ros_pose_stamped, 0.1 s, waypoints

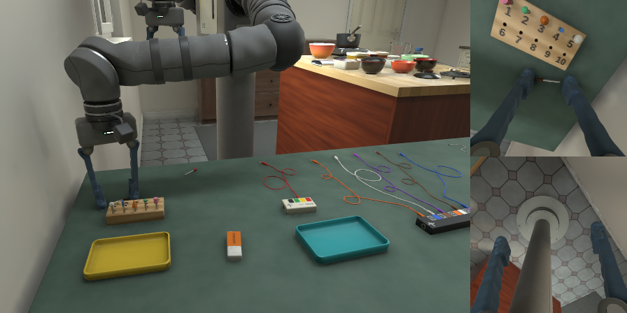R 290 178 211, 0 0 -100, 78 -62 0, 124. L 483 532 16, 0 0 -100, 100 9 0, 45. Camera 486 1138 336, -36 -85 -39, -92 39 1
right_pose: {position: {x: 0.2902, y: 0.1778, z: 0.2106}, orientation: {x: -0.901, y: -0.433, z: 0.000, w: 0.001}}
right_gripper: {position: 0.1240}
left_pose: {position: {x: 0.4830, y: 0.5321, z: 0.0156}, orientation: {x: -0.673, y: -0.739, z: -0.001, w: 0.001}}
left_gripper: {position: 0.0449}

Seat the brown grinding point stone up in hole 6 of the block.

right_pose: {position: {x: 0.2903, y: 0.1779, z: 0.2105}, orientation: {x: -0.901, y: -0.433, z: 0.000, w: 0.001}}
left_pose: {position: {x: 0.4827, y: 0.5315, z: 0.0141}, orientation: {x: -0.674, y: -0.739, z: -0.001, w: 0.001}}
left_gripper: {position: 0.0348}
